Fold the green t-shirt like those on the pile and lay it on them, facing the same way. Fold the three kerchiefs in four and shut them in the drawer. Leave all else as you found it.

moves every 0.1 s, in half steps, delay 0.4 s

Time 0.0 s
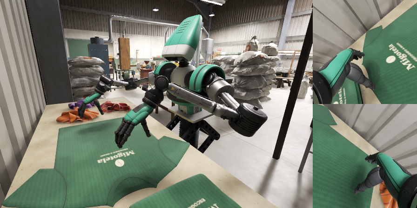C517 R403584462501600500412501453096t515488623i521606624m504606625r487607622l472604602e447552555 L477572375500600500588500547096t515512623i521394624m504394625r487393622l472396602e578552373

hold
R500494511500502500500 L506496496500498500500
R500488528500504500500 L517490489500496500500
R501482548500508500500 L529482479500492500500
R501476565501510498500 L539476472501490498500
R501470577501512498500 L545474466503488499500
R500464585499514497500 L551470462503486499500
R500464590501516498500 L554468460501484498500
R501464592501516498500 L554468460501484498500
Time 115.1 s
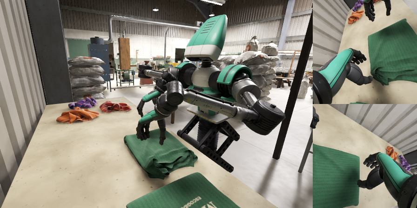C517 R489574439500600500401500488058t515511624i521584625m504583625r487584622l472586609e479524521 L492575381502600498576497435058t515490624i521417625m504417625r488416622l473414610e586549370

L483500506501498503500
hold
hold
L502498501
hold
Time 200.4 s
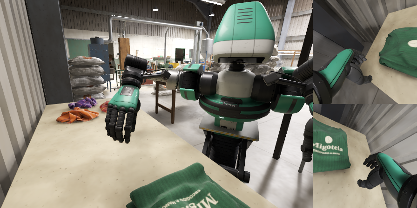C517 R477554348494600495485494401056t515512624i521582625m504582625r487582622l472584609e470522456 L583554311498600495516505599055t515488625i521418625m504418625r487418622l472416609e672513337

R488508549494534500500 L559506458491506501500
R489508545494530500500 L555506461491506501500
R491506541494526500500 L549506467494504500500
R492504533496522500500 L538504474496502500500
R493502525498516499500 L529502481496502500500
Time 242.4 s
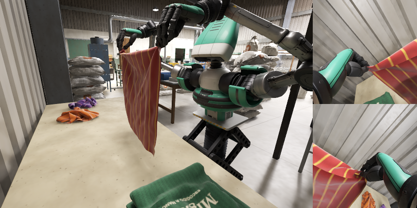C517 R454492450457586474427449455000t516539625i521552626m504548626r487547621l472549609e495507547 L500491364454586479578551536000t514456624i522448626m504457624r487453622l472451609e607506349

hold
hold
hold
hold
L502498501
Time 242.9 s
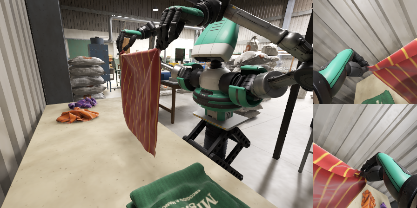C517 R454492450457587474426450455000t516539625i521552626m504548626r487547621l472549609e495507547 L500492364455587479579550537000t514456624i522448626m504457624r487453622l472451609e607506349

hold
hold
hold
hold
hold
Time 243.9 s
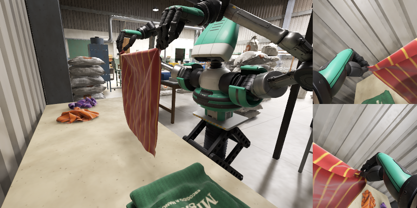C517 R454492450457587474426450455000t516539625i521552626m504548626r487547621l472549609e495507547 L500492364455587479579550537000t514456624i522448626m504457624r487453622l472451609e607506349

R480506490499500502500 L483494489499500502500
R472508485 L472492485
R464510482499500502500 L463490479499500502500
R457512477e493500485 L456488475e476488506
R452512475499500504500e492500482 L454490474499500504500
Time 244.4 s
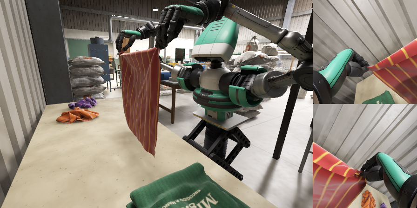C517 R452493449457586474426450455000t516539625i521552626m504548626r487547621l472549609e495507547 L498491363454586479578550537000t514456624i522448626m504457624r487453622l472451609e605506349

R452508475e491502479 L454492474
R452508475497500503500e490504477 L452496473499500504500
R450506475e490500475 L450498473498500506500
R450506475499500504500e489502472 L450498473496500505500
R452504473498500506500e489506472 L452500473496500505500
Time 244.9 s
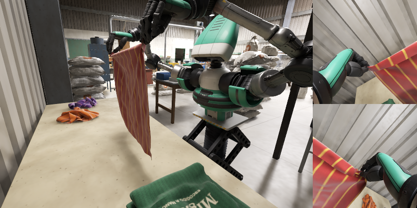C517 R440496443456586473427448456000t516539625i521552626m504548626r487547621l472549609e492508542 L487488356453586478578552536000t514456624i522448626m504457624r487453622l472451609e598503351

R454504476496502505500e491504473 L454502476498500506500
R455502477496502505500 L455504477
R461500479498500506500 L462504477499498504500
R470500484 L470502482
R477500487499500504500 L477502487499500504500
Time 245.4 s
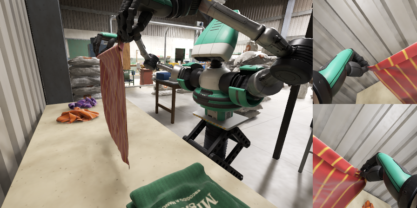C517 R427498436453584472428445457000t516539625i521552626m504548626r487547621l472549609e489508534 L473488349450583477576555535000t514456624i522448626m504457624r487453622l472451609e589502353

hold
R498498499 L498500499
hold
hold
hold
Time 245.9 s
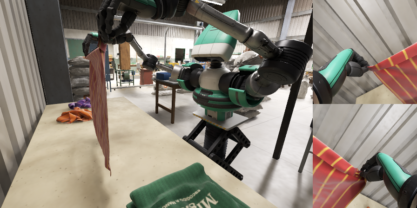C517 R419498431451582471430443457000t516539625i521552626m504548626r487547621l472549609e488509529 L465489345449582476575557535000t514456624i522448626m504457624r487453622l472451609e583503355

hold
hold
hold
hold
R505508504501500498500 L507506503
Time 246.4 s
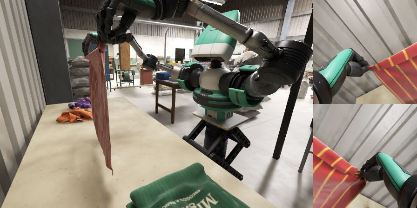C517 R419498431451582471430442458000t516539625i521552626m504548626r487547621l472549609e488509529 L465489345448582476574557535000t514456624i522448626m504457624r487453622l472451609e583503355

R512518507 L512516507501500498500
R520526510501500498500 L517526511
R524532511501500496500 L523532513501500496500
R527538514504500495500 L528538515502500494500
R530542518504500495500 L530542516504500495500e533512487
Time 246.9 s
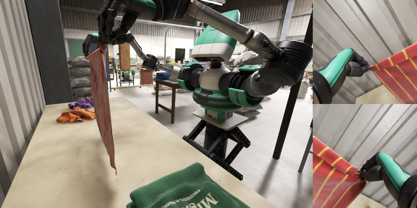C517 R420500432451582471430443458000t516539625i521552626m504548626r487547621l472549609e488510530 L466491346449582476575557535000t514456624i522448626m504457624r487453622l472451609e585504354

R532542518505500493500e508508531 L532542517505500493500e534506489
R534540517505500491500 L534538517504500491500e527508491
R534538517505500491500 L535538520504500491500
R533540519505500491500 L533538519505500491500
R533538519506500489500 L534538517506500489500
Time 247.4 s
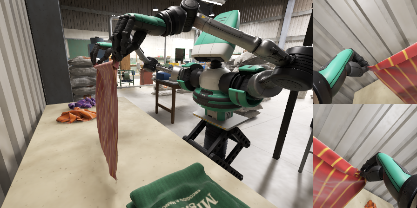C517 R428511436455585473427447456000t516539625i521552626m504548626r487547621l472549609e489513538 L474502349452585478577553536000t514456624i522448626m504457624r487453622l472451609e592507350

R536536518506500489500 L535536520504502489500
R536536518506500489500 L537536521504500489500
R535536520506500489500 L538534519506500489500
R537536521506500489500 L535536520506500489500
R538536519506500489500 L535536520504500489500
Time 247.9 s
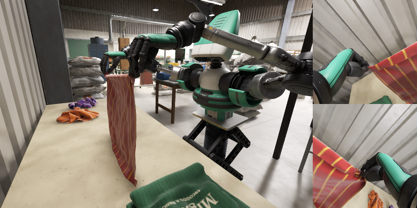C517 R437521441462590477423456454000t516539625i521552626m504548626r487547621l472549609e491516544 L483513355460590481581545538000t514456624i522448626m504457624r487453622l472451609e599511348

R535536520506500489500 L537536521504500489500
R535536520506500489500e513502518 L537536521506500489500
R537536521506500489500 L535536520506500489500
R538536519508498490500 L536536518504500489500
R536540518508500490500 L536538518504500489500
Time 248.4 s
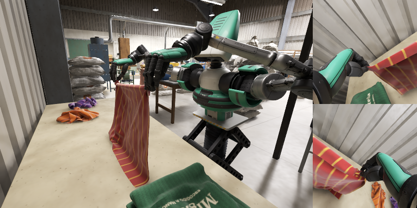C517 R448532447470594482419465452000t516540625i521552626m503549626r487547621l472549609e493519550 L494523360468594485585535540000t514456624i522448626m504457624r487453622l472451609e605514346

R534538517505500491500 L536538518506500489500
R533538519505500491500 L533538519506500489500
R535538520506500489500 L533538519504500489500
R533538519506500489500 L535538520504500489500
R534538517505500491500 L535538520505500491500
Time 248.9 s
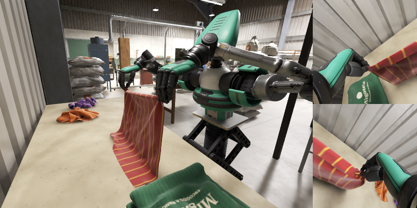C517 R458542452479597487417475450000t516540625i521552626m503549626r487547621l472549609e495521555 L504533365477597489588525541000t514455624i522448626m504457624r487453622l472451609e611517346

R534540517505500491500 L534538517505500491500
R534540517505500491500 L534540517504500489500
R533540519505500491500 L533540519504500489500
R533540519506500489500 L533538519505500491500
R533538519506500489500 L534538517505500491500
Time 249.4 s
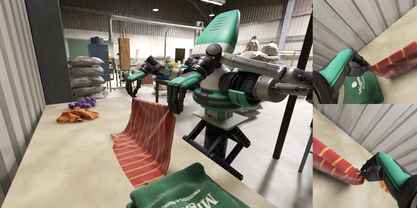C517 R468553457487599492415485449000t516540625i521552626m503549626r487547621l472549609e498524559 L514544371486599494589516542000t514455624i522448626m504457624r487453622l472451609e617521345

R534538517505500491500 L534538517504500491500
R530536516505500491500 L530536516504500491500
R527532514505500493500 L527534514504500491500
R521528512504500495500 L521526512503500493500
R515520510504500495500 L515518510502502494500
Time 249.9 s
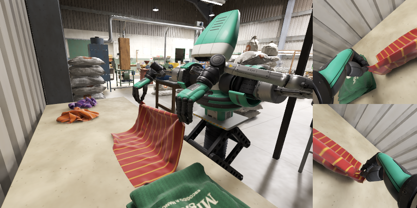C517 R477564462495600497414494449000t516540625i521553626m503549626r487547621l472549609e500527563 L523555376494600497590506543000t514455624i522448626m504457624r487453622l472451609e622524346

R509510505 L511510506
hold
hold
hold
hold
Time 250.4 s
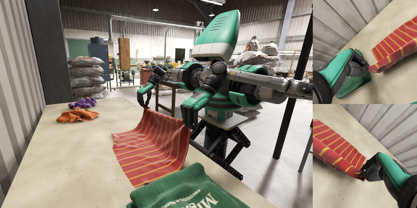C517 R482570466500600500414500449000t516540625i521553626m503549626r487547621l472549609e502528564 L529561379500600500591500542000t514455624i522448626m504457624r487453622l472451609e625526346

hold
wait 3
R494504498501500498500 L491504496501498498500
R487508495e495500496 L481508493e484490496
R479512492501498496500e494494493 L475514488503500497500
R474512490502500494500 L469516486504500495500
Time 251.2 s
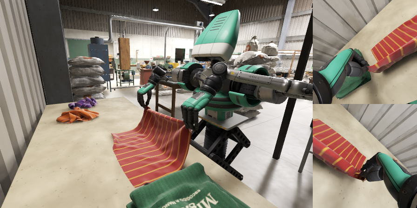C517 R482570465500600500414500449000t516540625i521553626m503549626r487547621l472549609e502528564 L529561379500600500591500542000t514455624i522447626m504457624r487453622l472451609e625526346

R470516489504500495500 L463520486502500494500
R466518487504500495500 L460522483502500494500
R466520487502500494500 L460526483502500494500
R468520488502500494500 L461526483502500494500e460492498
R468520490504500495500 L461524485502500494500
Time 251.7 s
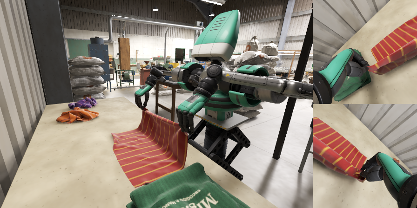C517 R478573464503600502414504449000t516540625i521553626m503549626r487547621l472549609e499528561 L523565376504600502590496542000t514455624i522447626m504457624r487453622l472451609e617524345

R468522490504500495500 L461524483502500494500
R468522488504500495500 L463528484504500495500
R470522489504500495500i497477489 L463528484503500497500
R471522487502500494500 L463528484502500494500
R471524487502500494500e488498481 L465528485502500494500
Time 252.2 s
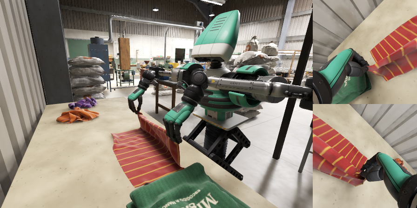C517 R470578461508600505415510449000t516540625i521553626m503549626r487547621l472549609e496529557 L513571372509600504590490542000t514455623i522447626m504457624r487453622l472451609e609523345

R470526489504500495500 L464532487502500494500
R470524489504500495500 L465532485502500494500
R472526489504500495500 L467534485502500494500
R472526489504500495500 L469534486504500495500
R472528489502500494500 L469536486504500495500
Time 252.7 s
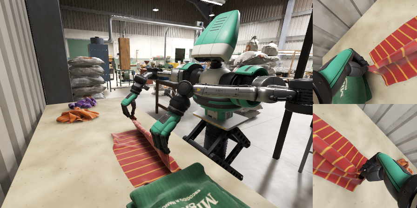C517 R460586457515599509416517449000t515542624i523553626m503550626r487547621l472549609e491530549 L502580367515599507589483542000t514455623i522447626m504457624r487453622l472451609e596524345

R472530489502500494500 L469536486502500494500e457504512
R472530489504500495500 L468536488502500494500
R475530488505500493500 L468536488502500494500
R475530488505500493500 L471538487503500493500
R474530490504500495500 L473538487503500493500
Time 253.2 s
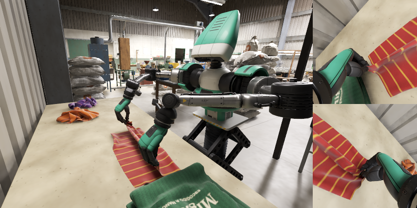C517 R453593454520597512417524450000t515542624i523553626m503550626r487547621l472549609e488532542 L493589364522597510588476541000t514455623i522447626m504457624r487453622l472451609e585527348

R478528491502500494500 L476536491502498494500
R479524492502500494500 L478532491501498496500
R485520494503500497500 L483526494501500496500
R489516496503500499500 L489518496501500496500
R494508498 L495510496
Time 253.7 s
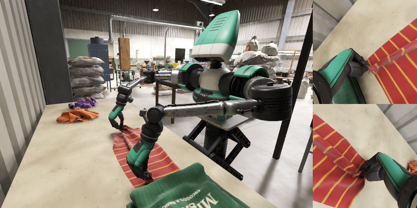C517 R446602451527595516419531451000t515542624i523553626m503550627r487547621l472549609e485535534 L485600360528595513586469540000t514455623i522447626m504456624r487453622l472451609e575531352

L498502499
hold
hold
hold
hold
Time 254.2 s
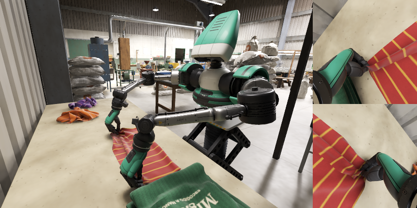C517 R443606450529594518420534451000t515542624i523553626m503550627r487547621l472549609e485537530 L481605359531594514585466540000t514455623i522447626m504456624r487453622l472451609e570534354

Rt505533482i497481491m502489494r500502501l500502500 Lt505471483i497522490m501504497r500498500l500498500
Rt502512494i498498498m501504498r499512502l498510501 Lt502491494i499505497m500491501r500492500l498490501
Rt500486500i499514500m499521501r500521501l499521501 Lt501517501i499486500m499474504r498474502l499479501
Rt499476501i500518500m498521499r500522501l500522500 Lt500526502i499480500m499470504r499473501l500478500
Rt499472502i500519499m499517499r501513499 Lt500531502i498481499m500476501r501483499
Rt500485500i500511499m500508498r501509499l501508499 Lt500516501i500488499r502494498l501492499
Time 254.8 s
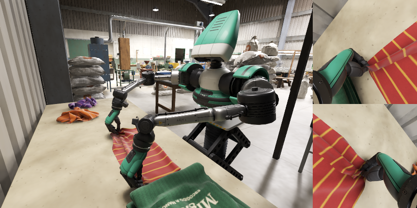C517 R443606450529594518420534451000t515542624i522553626m504550627r487547621l472549609e485537530 L481605359531594514585466540000t515455623i522447626m504456624r487453622l472451609e571534354

Rt500496500i500503499l501505499 Lt500504500i500496499m500498498l501495499
Rm500501500 Lr500499500
Li500501500
hold
hold
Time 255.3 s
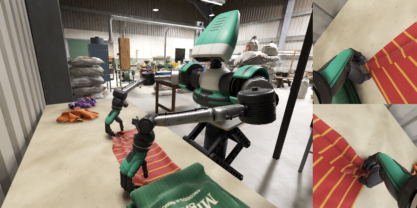C517 R443606450529594518420534451041t515518624i521575625m504574625r488573622l472575610e485537530 L481605359531594514585466540042t515483624i521425625m504425625r488426622l472425609e571534354

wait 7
R499492502 L500492500
R497478501 L496478499
R496466500 L496466499
R495460502e499480502 L498460499
R498462506501502498500e500478504 L501462503
R505466510 L502466511501502498500
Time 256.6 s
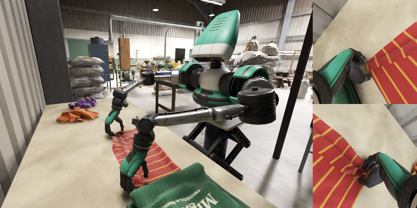C517 R443605450529594518420534451041t515519625i521574625m504574625r488575622l472577609e485536530 L481604359531594514585466540040t515481625i521426625m504425625r487425622l472423609e570533354

R510470514501504498500 L505470526e502480501
R514472518501504498500 L510476540501504498500
R524476522501502498500 L517478551
R531480527501502498500 L521482564503502497500
R534484528501504496500 L521484570
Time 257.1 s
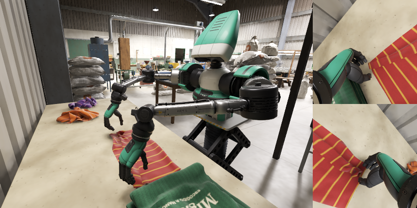C517 R442595452530594518419535452041t515519625i521574625m504574625r488575622l472577609e485532532 L481595360532594514585465539040t515481625i521426625m504425625r487425622l472423609e571529354

R536490529 L524490573501502498500
R535494526501502498500 L521494568
R530496522 L519496556501502498500e497488503
R520498514 L513498539
L506500517
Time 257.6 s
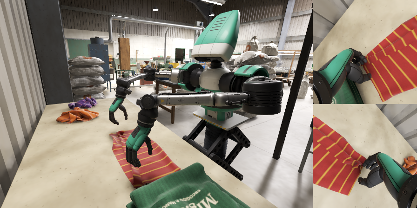C517 R450590458532593517418536455041t515519625i521574625m504574625r488575622l472577609e488530541 L486590377533593515585464537040t515481625i521426625m504425625r487425622l472423609e573526353

R502500501
hold
hold
R505500493 L491500514
R510502485 L481504527
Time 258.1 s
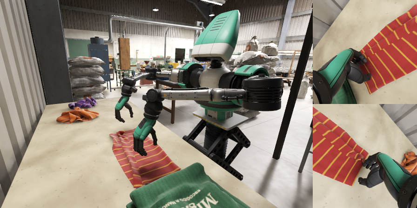C517 R455589462532593517418537456041t515519625i521574625m504574625r488575622l472577609e489530546 L490589387534593514586463536040t515481625i521426625m504425625r487425622l472423609e572524354

R513506477 L473510537500502500500
R514512473 L469516542500504500500
R515518472 L468520544500504500500
R513524473 L469524542500504500500
R510528480 L473526537500504500500
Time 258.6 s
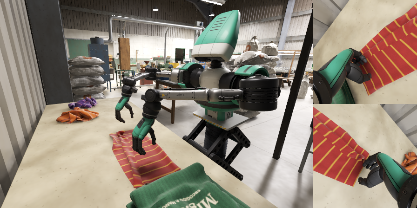C517 R457590460533593517418537456041t515519625i521574625m504574625r488575622l472577609e489530543 L487590391534593514586463536040t515481625i521426625m504425625r487425622l472423609e567525357

R508532486 L479530528500504500500e472510524
R499532491500500500500e496504488 L482530519e481508516
R494534493 L488528510e487512512
R491530495 L493526506e493510508
R491526495 L497522503e496510505
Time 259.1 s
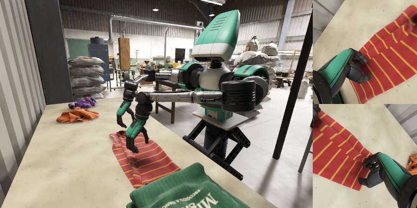C517 R460596454533593517418537456041t515519625i521574625m504574625r488575622l472577609e487533538 L479596402536592513587462532040t515481625i521426625m504425625r487425622l472423609e558529364

R494516498
R498504499 L500502500
hold
hold
hold
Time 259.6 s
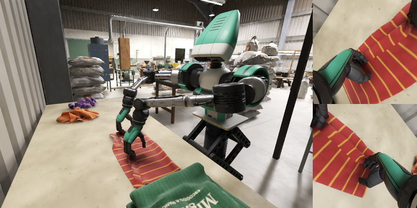C517 R458604452533593518418538456041t515519625i521574625m504574625r488575622l472577609e486534536 L477603404536593513587462532040t515481625i521426625m504425625r487425622l472423609e555531366

hold
R501498498
hold
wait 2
R500502500 L500502500
R500506500 L500504500
